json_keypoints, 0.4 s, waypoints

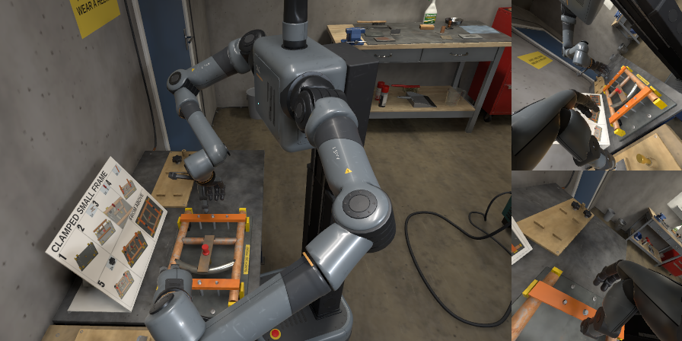R 324 -55 121, 5 18 -98, -45 -88 -18, 64, tips 17 6 123, 27 87 125, 6 87 124, -16 87 121. L 465 383 248, 23 -25 -94, 19 96 -21, 80, tips 17 1 124, 28 -95 125, 6 -95 125, -17 -95 121. Base. Camera 403 847 912, -21 -77 -60, -96 29 -3
{"right": {"points": [318.4, -76.1, 239.3, 343.2, -18.2, 128.9, 305.6, -91.6, 113.8], "thumb": [16.8, 6.4, 123.2], "index": [27.2, 86.9, 124.9], "middle": [5.6, 86.8, 124.4], "ring": [-16.2, 86.9, 121.3]}, "left": {"points": [437.4, 413.4, 360.6, 474.3, 430.6, 237.3, 455.0, 335.1, 258.4], "thumb": [16.8, 1.3, 123.7], "index": [28.0, -95.0, 124.8], "middle": [5.6, -94.9, 124.6], "ring": [-16.9, -95.0, 121.0]}, "base": [0.0, 0.0, 0.000]}

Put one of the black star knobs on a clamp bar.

{"right": {"points": [307.7, -120.0, 254.5, 357.7, -74.8, 146.7, 293.2, -125.3, 128.4], "thumb": [16.9, 6.1, 123.2], "index": [27.7, 87.1, 124.9], "middle": [5.6, 87.1, 124.4], "ring": [-16.6, 87.1, 121.3]}, "left": {"points": [437.3, 412.9, 360.9, 474.2, 430.2, 237.5, 454.9, 334.8, 258.6], "thumb": [16.9, 1.4, 123.2], "index": [28.4, -95.2, 124.8], "middle": [5.6, -95.1, 124.6], "ring": [-17.3, -94.8, 121.0]}, "base": [0.2, 0.0, 0.000]}
